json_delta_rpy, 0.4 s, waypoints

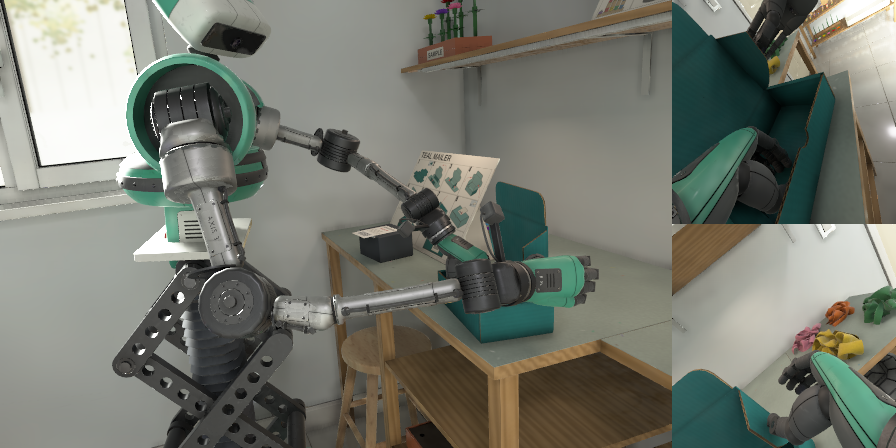R 592 -266 140, 45 86 -24, 89 -46 2, 41, tips 15 19 124, 21 75 125, 4 75 125, -12 75 122, -27 77 109. L 506 -91 18, 2 -2 -100, -74 68 -3, 18, tips 15 -30 124, 21 -63 125, 4 -64 125, -12 -63 122, -28 -66 109. Base. Camera 180 -1002 422, 7 97 -23, 99 -9 -9

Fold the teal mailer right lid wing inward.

{"right": {"position": {"x": 3.4, "y": 39.1, "z": -2.5}, "rotation": {"roll": -0.6, "pitch": 0.0, "yaw": 13.0}, "grip": 0.40, "thumb": {"thumb_x": 0.1, "thumb_y": 3.7, "thumb_z": 0.0}, "index": {"index_x": 0.0, "index_y": -2.3, "index_z": 0.0}, "middle": {"middle_x": 0.0, "middle_y": -1.4, "middle_z": 0.0}, "ring": {"ring_x": 0.0, "ring_y": -3.3, "ring_z": 0.0}, "little": {"little_x": 0.0, "little_y": -3.3, "little_z": 0.0}}, "left": {"position": {"x": -0.8, "y": 1.6, "z": -15.7}, "rotation": {"roll": 0.0, "pitch": -0.2, "yaw": 0.0}, "grip": 0.20, "thumb": {"thumb_x": 1.9, "thumb_y": 2.0, "thumb_z": 2.0}, "index": {"index_x": 0.0, "index_y": -0.8, "index_z": 0.0}, "middle": {"middle_x": -0.3, "middle_y": -0.1, "middle_z": 0.0}, "ring": {"ring_x": 0.0, "ring_y": -0.2, "ring_z": 0.1}, "little": {"little_x": 0.1, "little_y": -0.4, "little_z": 0.0}}}
